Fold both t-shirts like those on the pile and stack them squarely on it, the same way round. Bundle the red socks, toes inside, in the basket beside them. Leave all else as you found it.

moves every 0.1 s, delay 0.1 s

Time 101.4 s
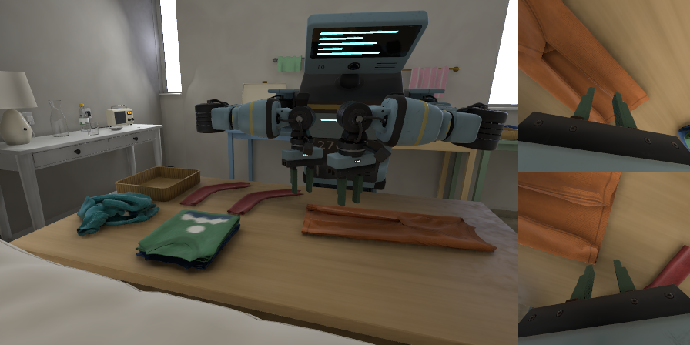C515 R530576457503600494403502475036e459523492 L554572422504600503405505470034e629524425

R506504498498513498500 L477507497501514500500
R506504498498513498500e502500498 L477508498501514499500
R506505497497513498500 L477508498501514499500
R505505497497513498500 L476508499501514499500
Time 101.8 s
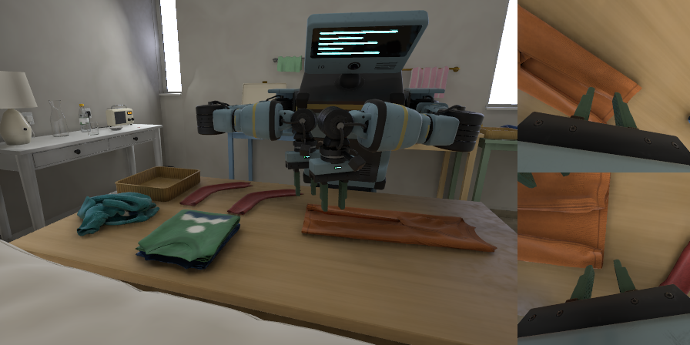C515 R532578456505599490400504495036e459524491 L544575421506600505401507491034e617525427

R505505498498513498500 L475509500501515499500
R505504498498512498500 L476509502501514499500
R505504498497511498500 L479509502501512500500
R504504499498510499500 L482507502501510500500
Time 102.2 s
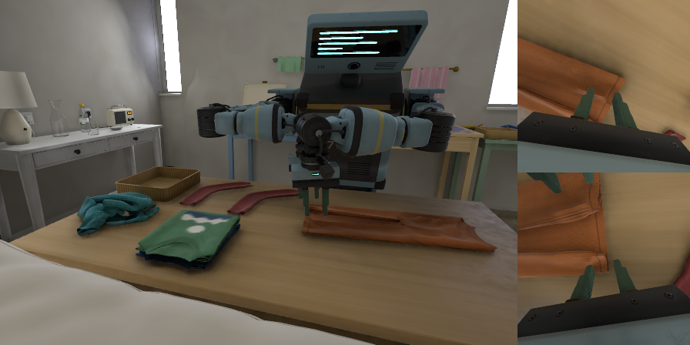C515 R534580454505599485401507514036e460526490 L533579421509599505401509513034e605526432

R502503499499507499500 L486505502500508500500
R501502499499504499500 L491503501500505500500
L495502500500502500500
R500500500500501500500 L499501500500501500500
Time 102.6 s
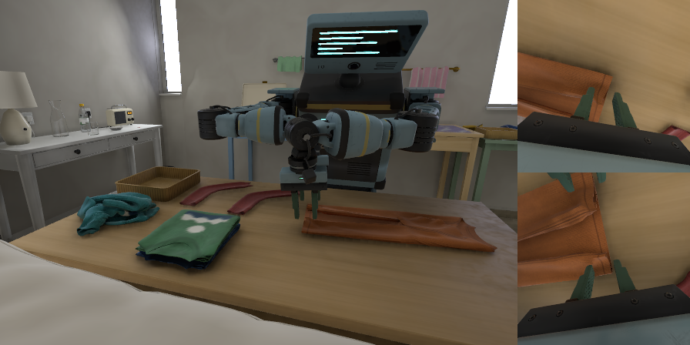C515 R535581454505598483403509523036e461528490 L528581421510599505403509523034e597527437

hold
hold
R500504500501500500500 L500504499e501499500
R500509501 L501508498499500500500e502499499
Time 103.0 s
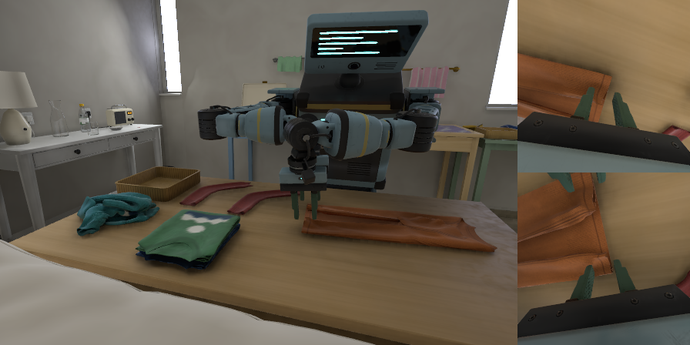C515 R535582454505599483403509524036e461528489 L528582421510599505403509524034e597527437

R500511501502499500500 L502510498
R500511501503499499500 L503511499
R501511501 L502511498499500501500
R500510502502500500500 L502509498
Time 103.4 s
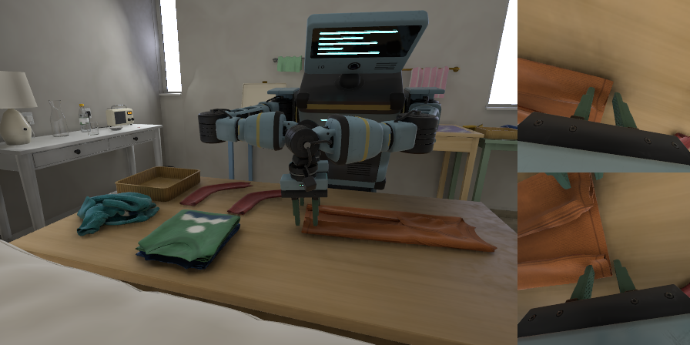C515 R535586455506599486403509523036e461530490 L529586421510599504403509524034e598528436

R500506501 L502505499
hold
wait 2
L500501500
R500501500 L500502500
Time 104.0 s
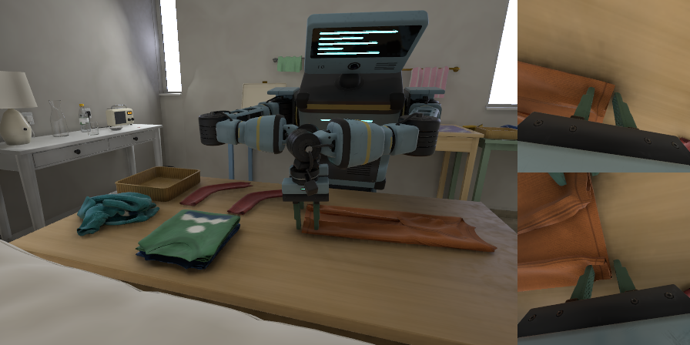C515 R536588455506599488403508523036e462532490 L529588420509600503403508524034e599530436

R500502500 L500502500
R500502500 L500502500
R500502499 L500502500
R500502499 L500503500
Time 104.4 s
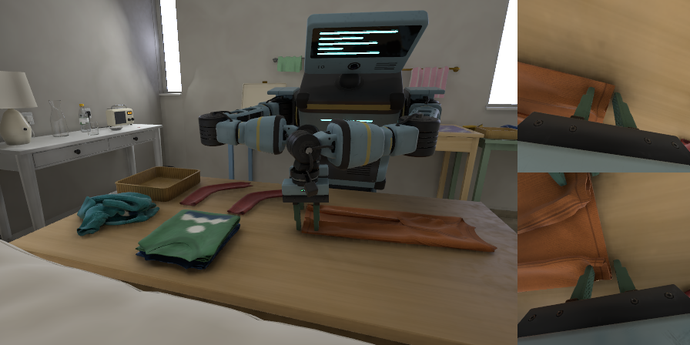C515 R536589455506599488403508523036e462532490 L529589420509600503403508524034e599530436

R500502500
L500502500
R500501500 L500502500
hold
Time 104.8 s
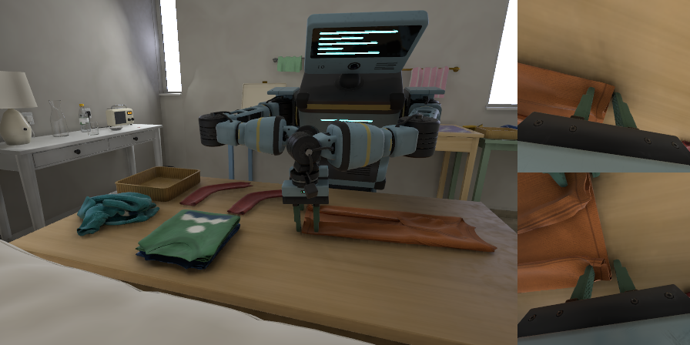C515 R536589455506599488403509523036e462533490 L529590420509600503403508524034e599531436

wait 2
R501501500500500500494 L501502500500499500496
R502502500 L502502500
R503502499500500500489 L503502499500500500494
R502501499 L503502499
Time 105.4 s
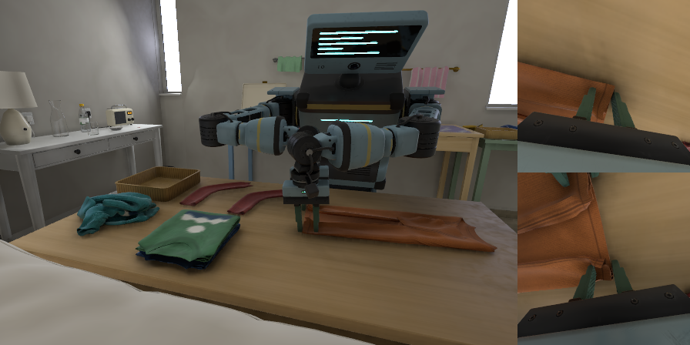C515 R536590455506599487403509523025e462533489 L530590420509600503403509523025e599531435

R502502499500500500492 L502502499500500500492
R503502499 L503502499
R502502499500500500496 L503502499500500500496
R502502499 L503502499
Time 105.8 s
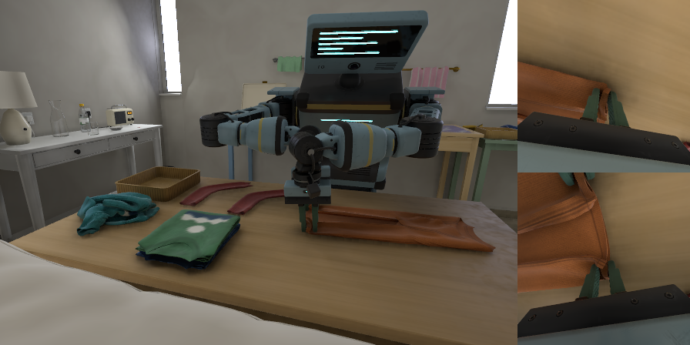C515 R537589454506599487403509523014e463533489 L531590420509600503403509523014e600531435

R502502500500500501495 L503502499501500500495
R503502500 L503502499
R503502499501500500497 L503502499500500500497
R503502499 L503502499
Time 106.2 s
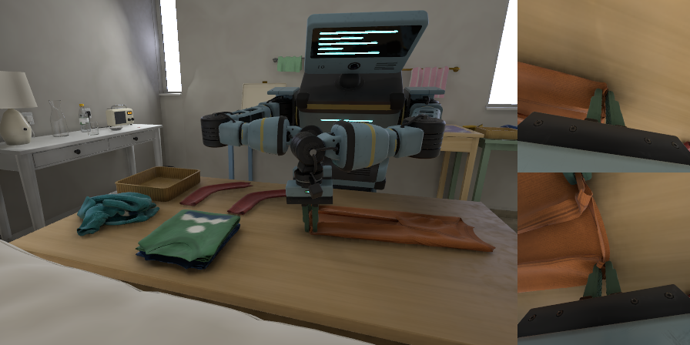C515 R538589454506599487403509523005e464533488 L532590420509600503403508523006e601531434

R503502500 L504502498
R503502500 L504502498
hold
R501502500500500500500 L502502499500500500490
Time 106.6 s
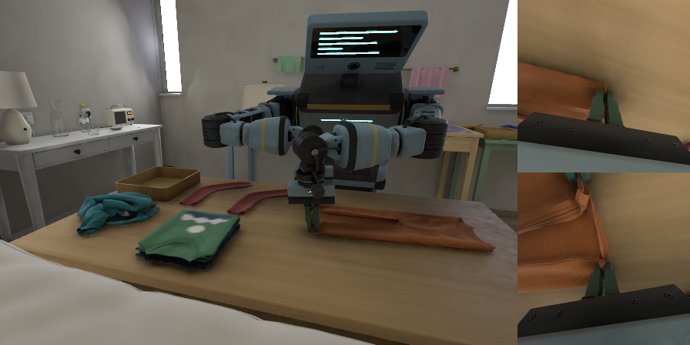C515 R539589454506599488403509523005e464533487 L533590420509600503403508523005e602531434

hold
R501502500
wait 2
R501498500 L502498499
R502493499500500501500 L503493499
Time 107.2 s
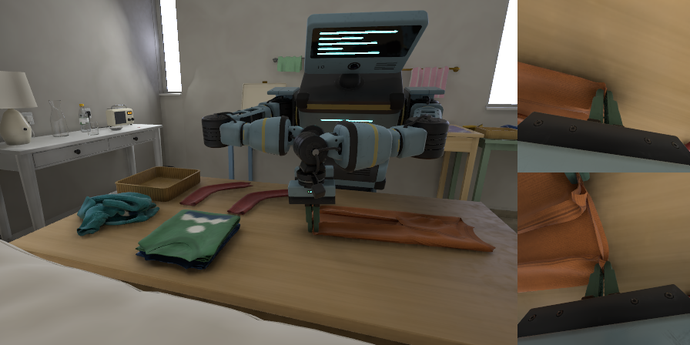C515 R539589454506599488403509523005e465533487 L533590420509600503403508523004e603531433

R504486499501500502500 L503486499501500502500
R505481499501500503500 L504480499
R506479499501500503500 L506478498501500502500
R506479499501500503500 L507479498501500502500
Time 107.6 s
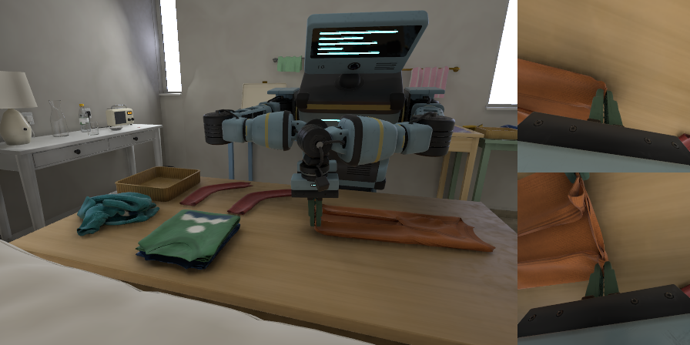C515 R541584454503599489403506523004e467530484 L534584419507600504403506523004e605529432

R506480499501500503500 L507479498501501503500
R507479498501500503500 L507480498501501503500
R509479498501500503500 L508480498501500504500
R509480498501500504500e516482489 L510480498501500504500e517489494
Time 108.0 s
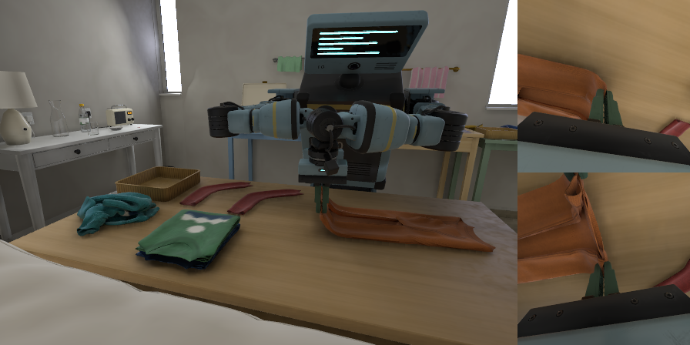C515 R544573453498599490403501523004e473523479 L538574418503600505403502524004e612524429

R510481498500500504500 L511480498501500503500
R511481498500500504500 L511481498501500503500
R512482498501500504500 L511482497501500504500
R513484497501500504500 L513484496501500504500
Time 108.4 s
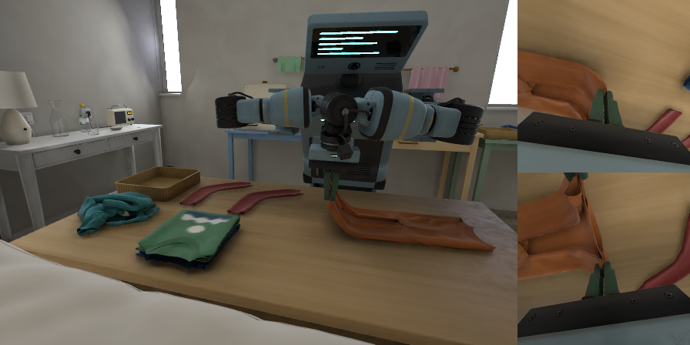C515 R549565452493599491403495523004e480516475 L542565417497600506403496524004e620520427

R515485496501500504500e521478492 L515485496501500504500
R515485496501501504500 L515485496501500504500
R514487497501501504500e520479495 L514487497501500504500
R513491498501500503500e517484496 L513491497501500503500
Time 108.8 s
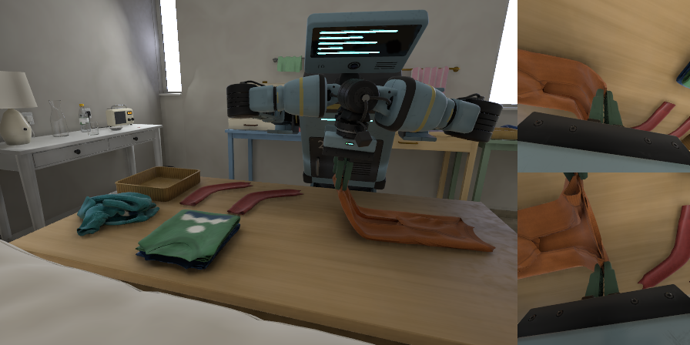C515 R555558450487599493404489524004e490507471 L549558416491599507403490524004e628519425

R510493498e512488498 L510493498501500502500
R506496498500500501500e509491499 L506496498
R503498499e504494500 L502498499
R501499500
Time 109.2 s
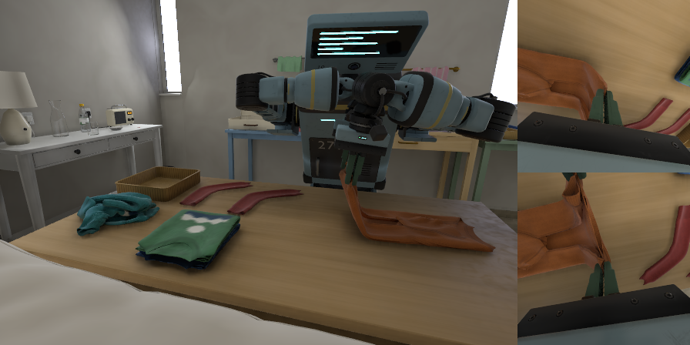C515 R559555449484598493404486524004e494503471 L552556415489599509404487523004e632519424

L500500500500500501500
hold
hold
hold
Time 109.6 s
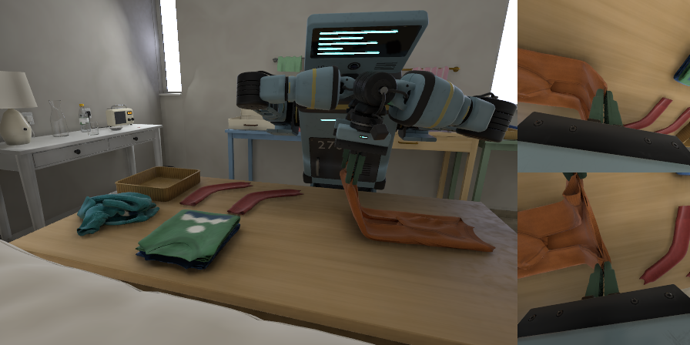C515 R559555449484599493404486524004e494503471 L553556415488599509404486523004e632519424

L500500500 B500501500
B500505500
B499512500
B498519500
B498525500
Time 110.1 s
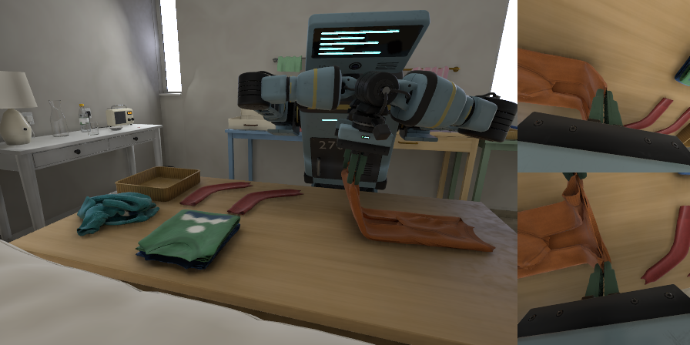C515 R561555449485599493404487524004e496503470 L554556414488599509404487523004e634519424

B498530501
B498531501
B498529500
B498525500
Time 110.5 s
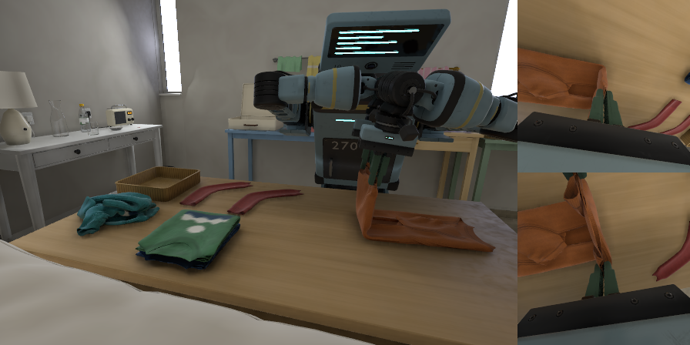C515 R573555445484599493404486523004e508503467 L567556411488599509404486523004e647519421

B498519500
B499512500
hold
hold
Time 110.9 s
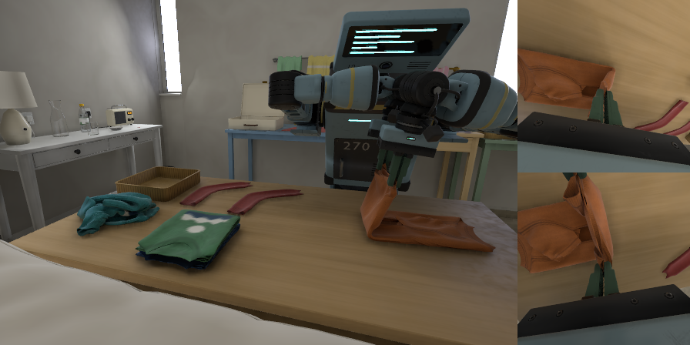C515 R582555443484598493404486523004e517503465 L576556409488599509404486523004e655519419

B500500500
B499502500
B499504500
B500505500
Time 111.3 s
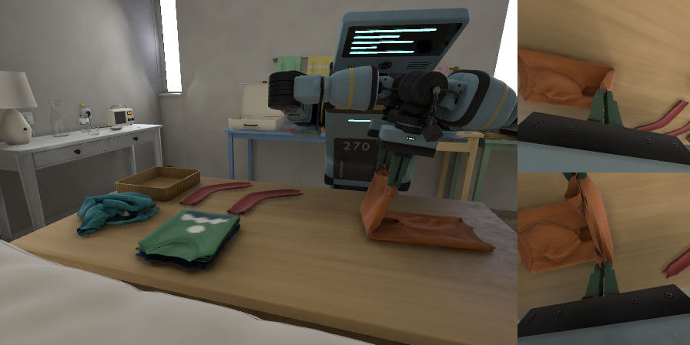C515 R582555443484599493404486523004e517503465 L576556409488599509404486523004e656519419

L500500500 B500506500
B500506500
B499507500
B499507500
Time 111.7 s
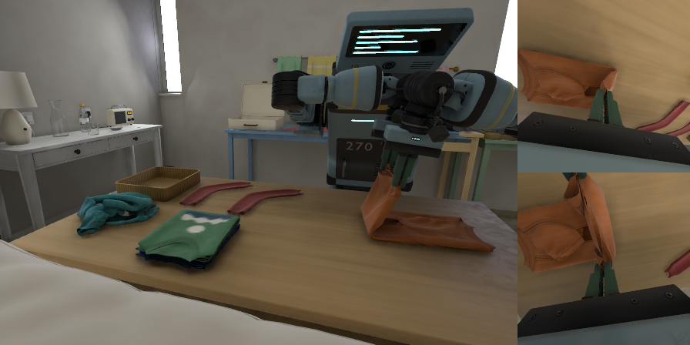C515 R584555443484599493404486523004e519503464 L578556408488599509404486523004e658519418

B499508500
B500509500
B500509500
B499509500
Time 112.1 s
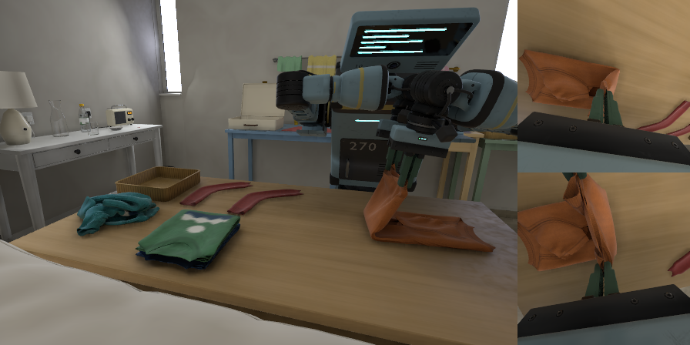C515 R588555442484599493404486523004e523503464 L582556408488599509404486523004e661519417

B499510500
B499511500
B499511501
B499510501
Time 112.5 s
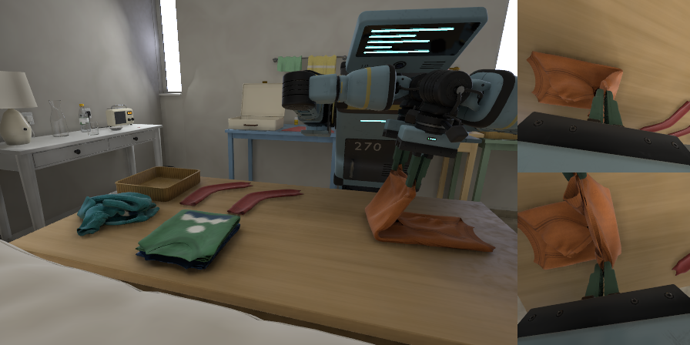C515 R593555441484599493404486523004e528503462 L587556406488599509404486523004e667519416

B499510500
B499511500
B499511500
B499510500
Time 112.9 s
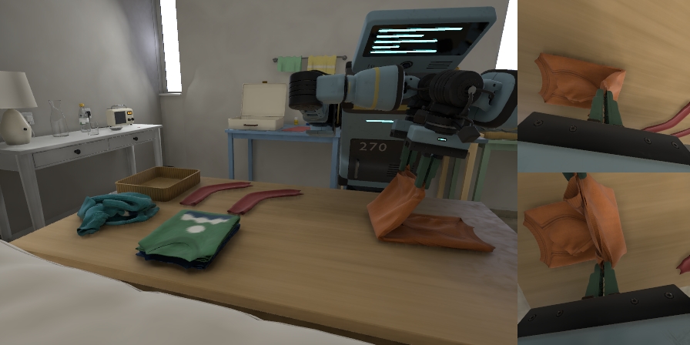C515 R597555440484599493404486523004e532503461 L591556406488599509404486523004e670519415

B499510500
B500510500
B500509500
B499509500
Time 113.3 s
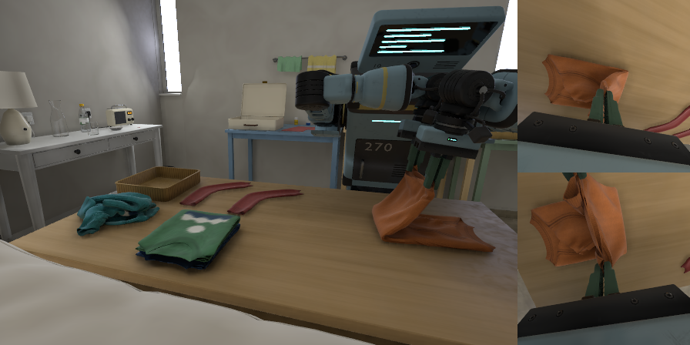C515 R602555439484599493404486523004e537503460 L596556404488599508404486523004e676519414

B499508500
B499507500
B500507500
B500506500
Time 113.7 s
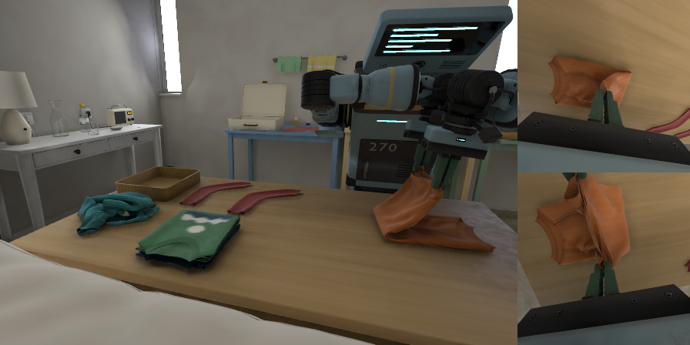C515 R605555438484599493404486523004e539503459 L599556404488599509404486523004e678519413

B500505500
B499505500
B499504500
B500503500
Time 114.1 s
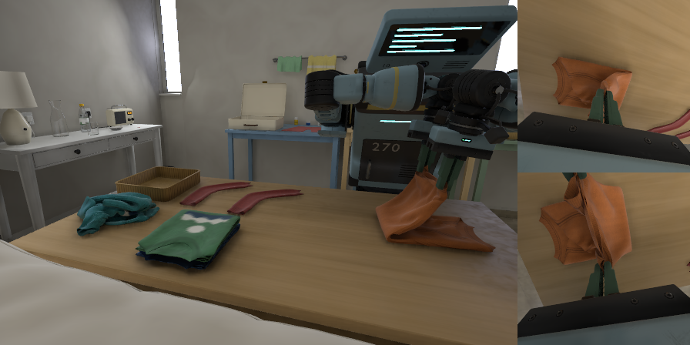C515 R607555437484599493404486523004e542503459 L601556403488599509404486523004e681519413

hold
hold
hold
hold
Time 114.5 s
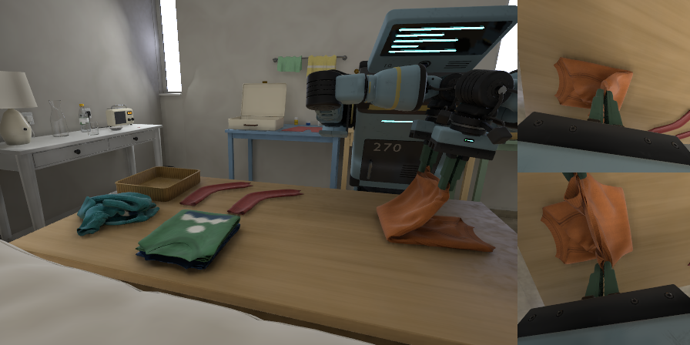C515 R608555437484599493404486523004e542503458 L602556403488599509404486523004e681519413

hold
hold
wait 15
R504502499 L504502499
R508504498 L508504498
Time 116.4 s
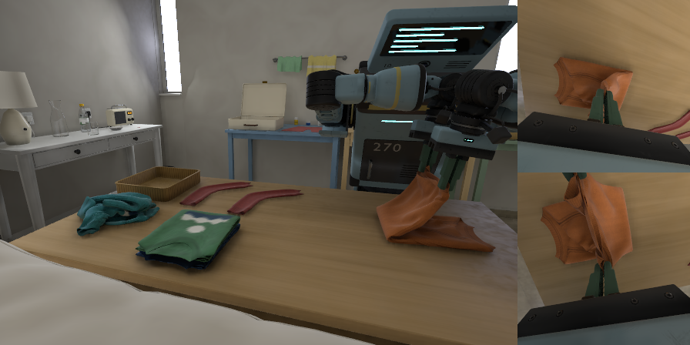C515 R608555437484599493404486523004e542503459 L602556403488599509404486523004e681519413

R513507498499500501500 L513506497500500501500
R516509497498500502500 L516508497
R518511496 L517511497500500501500
R517512497499500501500 L516512496
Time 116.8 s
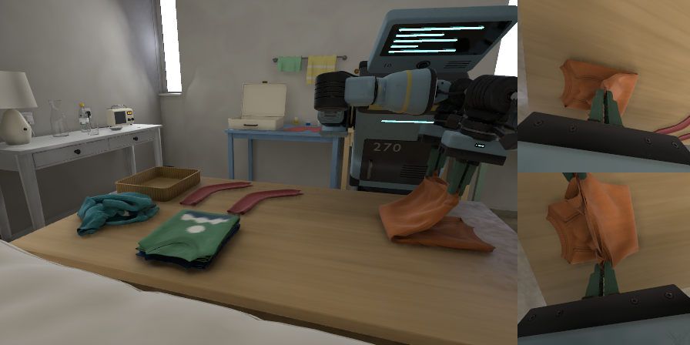C515 R615559436483598492404485524004e550504456 L609560401487599508404485523004e689522412

R515513497498499501500 L515512496501500501500
R515513497498499502500 L515512497501500502500
R515514496499500503500 L514514497500500503500
R515515497499500503500 L514515497500500503500
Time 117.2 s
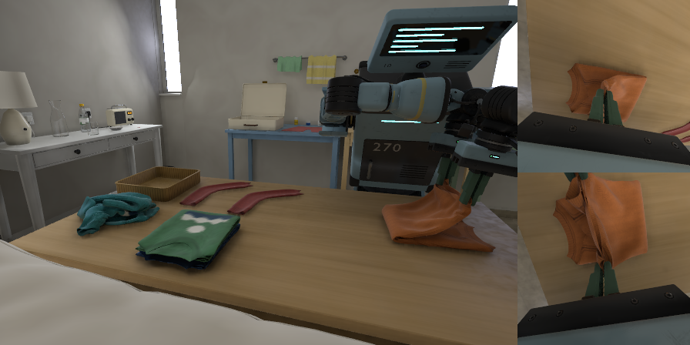C515 R621564434480597490404483523004e556506454 L614564400485598509404483523004e695525412

R513516497499500503500 L513516497501500503500
R512517497499500503500 L512517497501500503500
R511518497500499503500 L511518497501500503500e515507503
R509518498500499503500 L510518497501500503500
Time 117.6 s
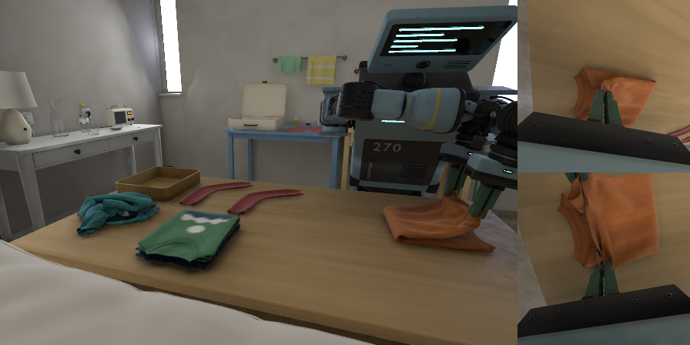C515 R627572433475596489405478523004e565510452 L620572399480598510405479523004e703530413

R507518498e512521497 L508518498
R506518499500500502500e507526498 L506519498500500502500
R505517499e506521499 L504518499500500502500
R504515499e504517500 L503515499
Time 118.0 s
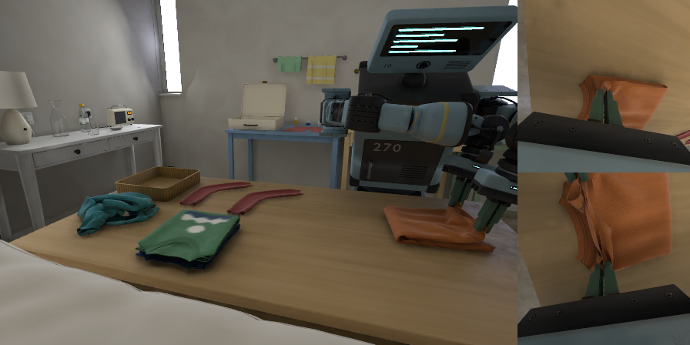C515 R630581432472595489406475523004e571519451 L623581398477597511406475523004e709535415

R502512500500500501500e502514500 L502512500
R501507500 L500507499500500501500
hold
hold
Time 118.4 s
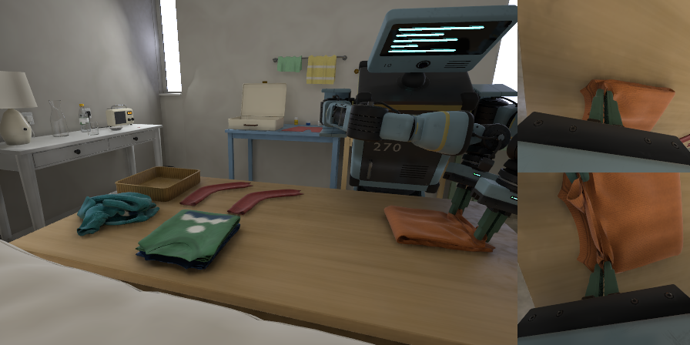C515 R631584432471595489406474523004e572523451 L624584398476597511406474523004e709537416

R500500500 L500500500
hold
R500500500500500500505 L501500500500500500510
R502499500500500499500 L502499500500500499505
R504498499499500497512 L504498499500500498508
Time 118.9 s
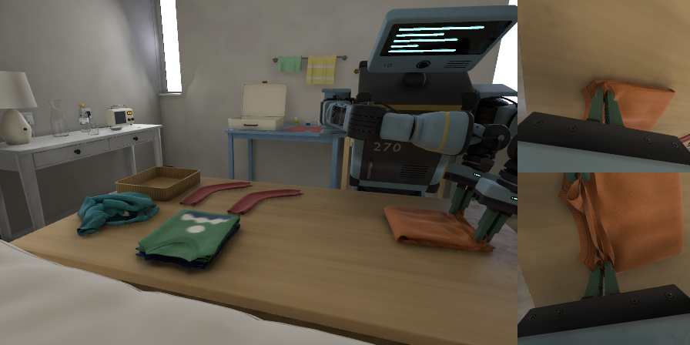C515 R631584432471595489406474523009e572523451 L624584398476597511406474523014e710537416

R506498498499500495500 L506498498500500497500
R508499498498500493505 L508499498499500495508
R510501498498500492500 L509500498498500494500
R510502498498500492505 L510501498498500493504
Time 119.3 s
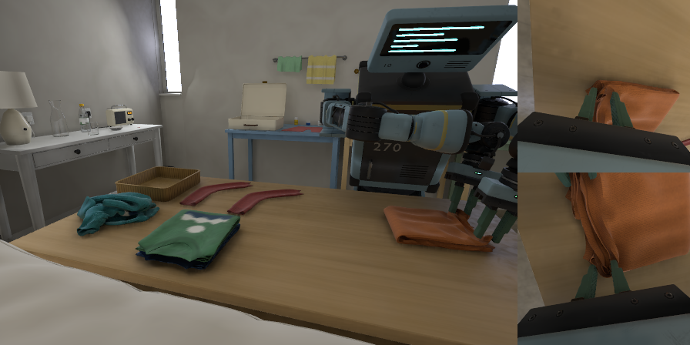C515 R633584431478597487405481523026e571524451 L627584397481598510405479523026e710536415

R510502498498500492500 L510502498499500493500
R510501498499500493500 L510501498499500493500
R511500497499500493500 L511500497498500493500
R512499497498500493500 L511499497498500493500
